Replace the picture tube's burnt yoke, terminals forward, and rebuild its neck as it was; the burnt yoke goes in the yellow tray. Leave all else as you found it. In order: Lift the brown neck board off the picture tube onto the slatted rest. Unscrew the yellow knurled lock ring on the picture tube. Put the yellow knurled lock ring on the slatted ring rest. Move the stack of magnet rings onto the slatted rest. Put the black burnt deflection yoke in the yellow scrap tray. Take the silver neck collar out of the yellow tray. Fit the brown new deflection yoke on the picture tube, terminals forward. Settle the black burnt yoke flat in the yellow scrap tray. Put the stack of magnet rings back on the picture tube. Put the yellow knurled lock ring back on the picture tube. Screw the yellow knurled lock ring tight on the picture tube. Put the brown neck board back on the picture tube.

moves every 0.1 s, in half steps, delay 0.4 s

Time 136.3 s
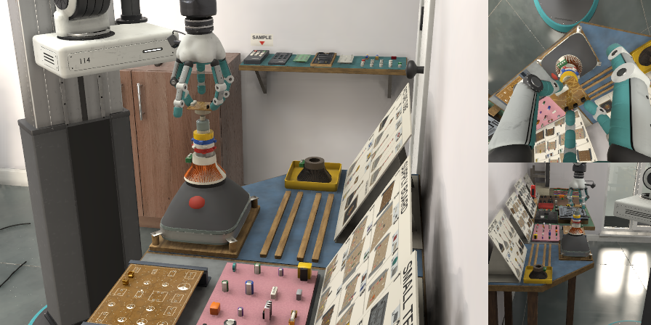C522 R474601594500600500598500479050t500469646i590471645m519529647r481528647l411471645e420468645

R497506500
hold
hold
hold
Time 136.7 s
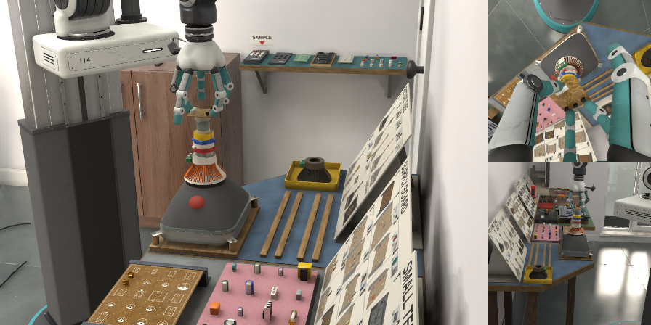C522 R474604594500600500598500479050t500469646i590471645m519528646r481528647l411471645e422469643

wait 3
R497500500
R497494500
hold
R496494501
hold
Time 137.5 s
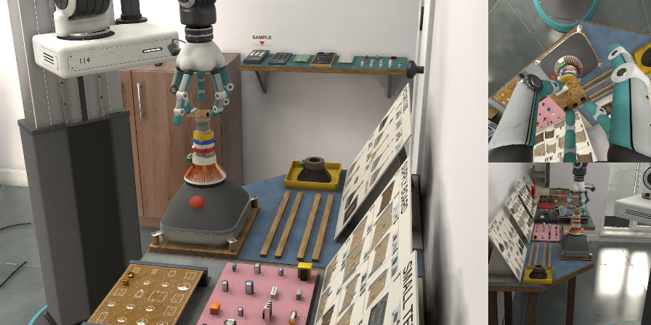C522 R474604594501600500598499479050t500469646i590471645m519528646r481528647l411471645e422469643

hold
R497496500t500515493i502500499m492486494r508486494l497500499
R497498500t500503497i510497495m499496497r501496497l488497494
Rt500489500i518494489m506506500r493507500l483495489
Rt500484501i517494489m509510500r491511500l484495489
Rt500482502i512496491m510512501r489512501l488496491
